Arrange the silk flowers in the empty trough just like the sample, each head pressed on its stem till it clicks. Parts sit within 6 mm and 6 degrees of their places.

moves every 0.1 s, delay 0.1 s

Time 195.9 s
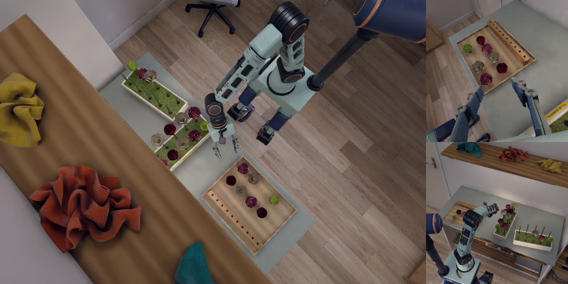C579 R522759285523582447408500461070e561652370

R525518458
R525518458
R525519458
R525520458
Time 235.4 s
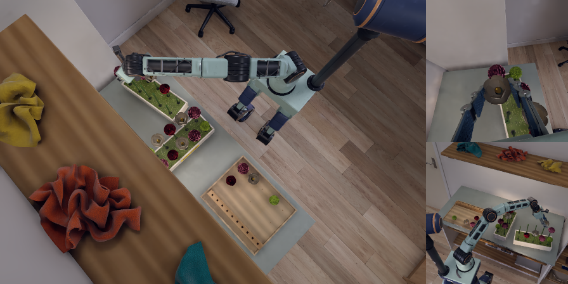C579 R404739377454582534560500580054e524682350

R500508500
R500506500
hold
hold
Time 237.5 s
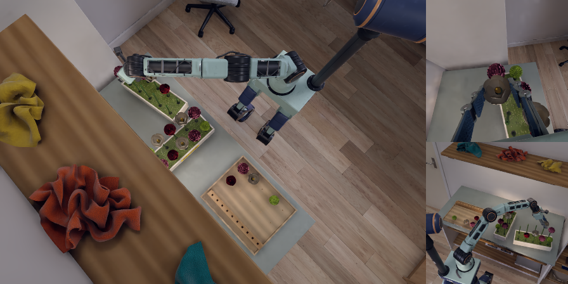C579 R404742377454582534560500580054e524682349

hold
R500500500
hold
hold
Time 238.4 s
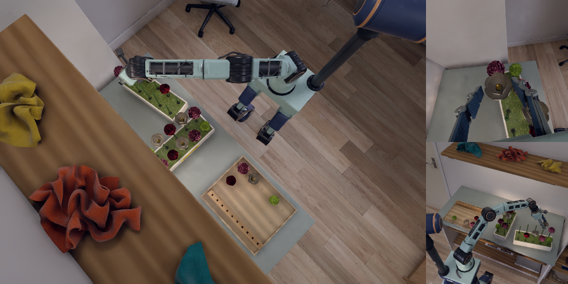C579 R407741375454582534560500580070e527680348

R529479474500497499500
R533481469500495500500
R535484465500495499500
R536488463500495499500
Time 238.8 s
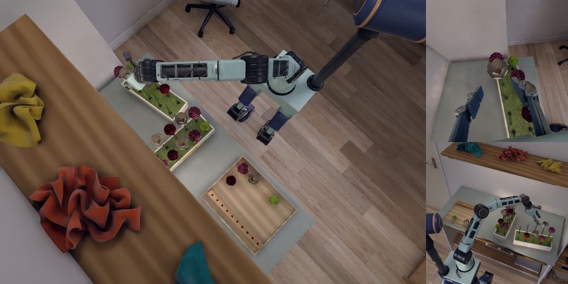C579 R419732364452582532556501583070e540671343

R534491462500494499500
R534491462500494499500
R535491461500494499500
R535493461500494498500
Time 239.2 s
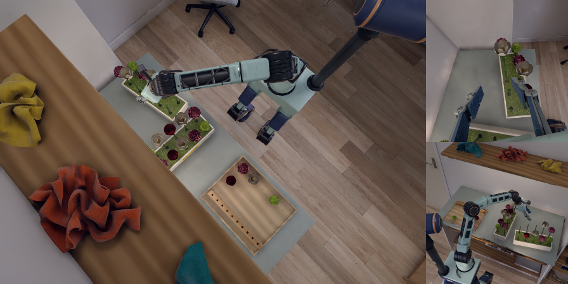C579 R434728348450582527548500588070e556662340

R535494461500494498500
R535495461500493499497
R536497461499493499497
R535499462499493499500
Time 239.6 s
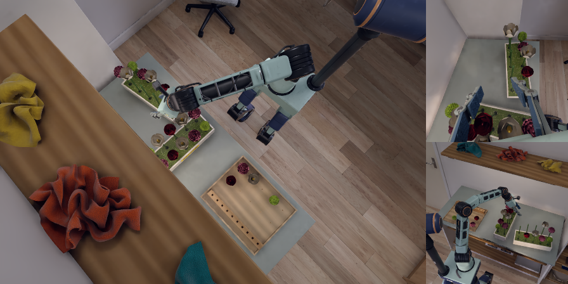C579 R449725330448583522539500592069e569657341

R534502462500493498500
R536504461500492498500
R535507462500492499500
R535511464500492499497
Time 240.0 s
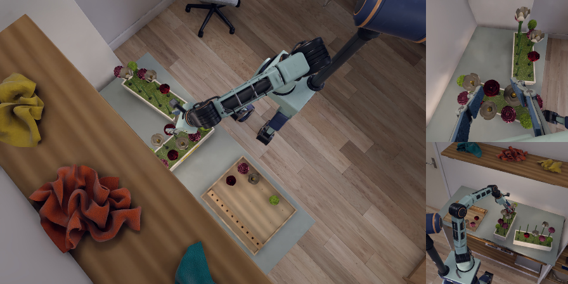C579 R465725313448584515528500596067e578654344

R535516465500491498500
R535520465499491498500
R535523467499492499500
R535527469500492499500
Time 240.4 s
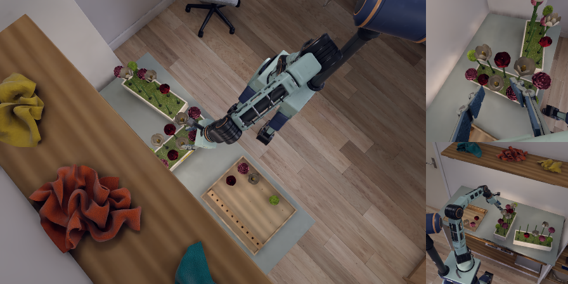C579 R480732297447585508515500599064e584653345

R533529471500492499500
R532531473500492499497e512505490
R533532474500493499500
R533533475499493499500
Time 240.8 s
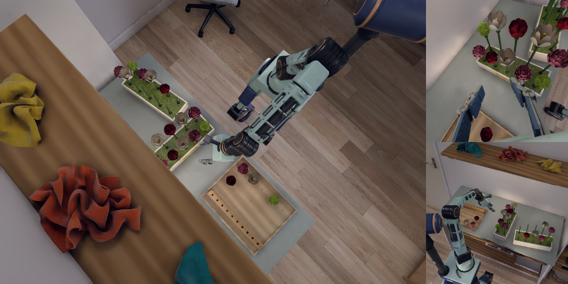C579 R494744284447585502503499600064e589654341

R533534477499493498500
R533533478500494498500
R534534478500494499500
R534534479500494499500
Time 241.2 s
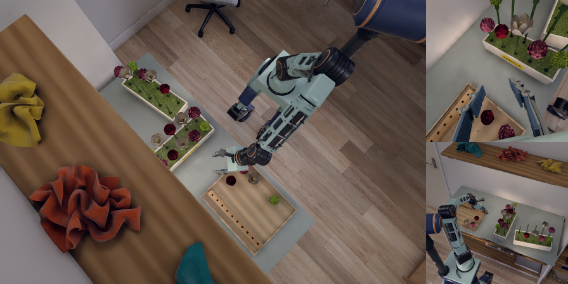C579 R509759274449586497493500600061e594657335

R535534479500494499500
R534532479500494499500
R534530480500494499500
R531527483499495499500
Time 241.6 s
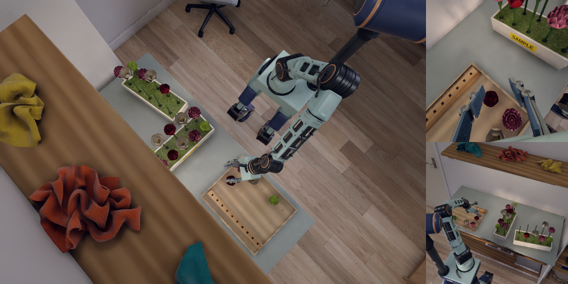C579 R524774264450586493485499599061e600662328

R522520488499496499500
R514514491500496499500
R505507496
R501502499
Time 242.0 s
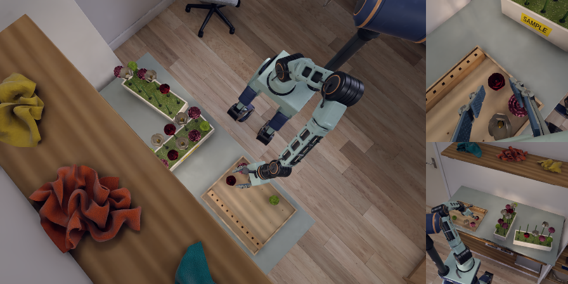C579 R534783258451586489478500598061e605667323

hold
hold
R497507499
R494514498
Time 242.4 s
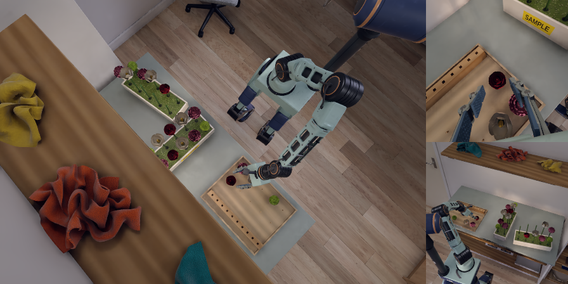C579 R534784258451587489478500597061e605667323

R490519498
R488522497
R487522497
R490520497
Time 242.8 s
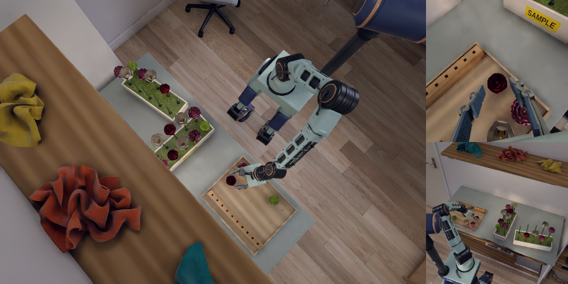C579 R530791257451587489478500598061e603671317

R492514499
R494509499
R497505499
hold
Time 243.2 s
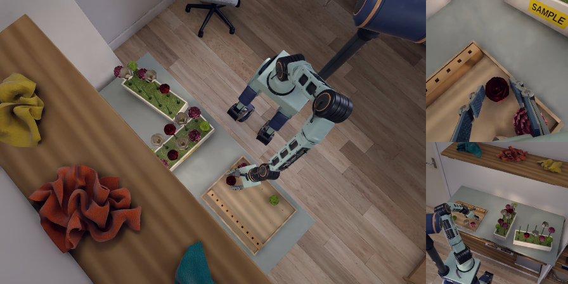C579 R526798256451587489478500598061e600676312

hold
R500500501500500500477
hold
hold
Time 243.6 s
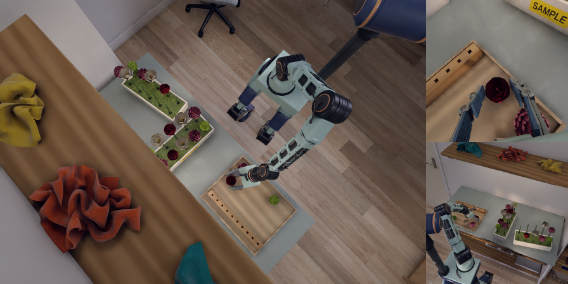C579 R526799256451587489478500597060e600676312

hold
hold
hold
hold
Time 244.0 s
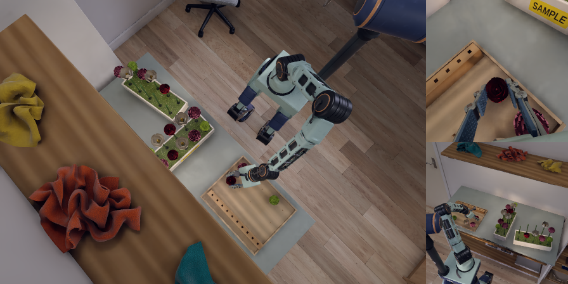C579 R526798256451587489478500597043e600676312

hold
hold
R500490500500500500497
R499479500
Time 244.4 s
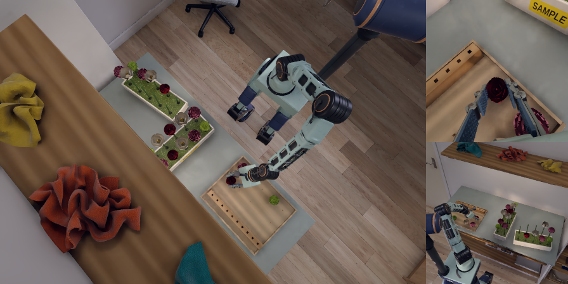C579 R526798256451587489478500597041e600676312

R495467503500501500500
R490459508500503500500
R483457514500505500500
R476457520500506500500
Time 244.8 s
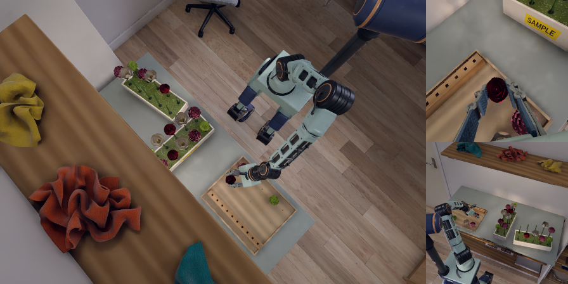C579 R525788257451587489479500598040e599669319

R471460523500505500500
R470463525500505500500
R469464525501505500500
R469465525501505501500
